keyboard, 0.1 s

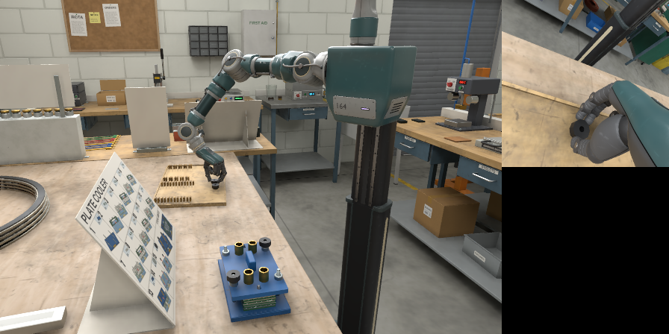R -149 513 1367, -1 100 -2, 97 1 -23, 24, tips 15 25 125, 24 63 126, 7 64 125, -10 40 66, -21 39 60. Base. Camera 545, 0 32 95, 100 0 0

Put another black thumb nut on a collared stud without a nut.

> a1 r3 x16 ring 0 0 -1 little 0 0 -1
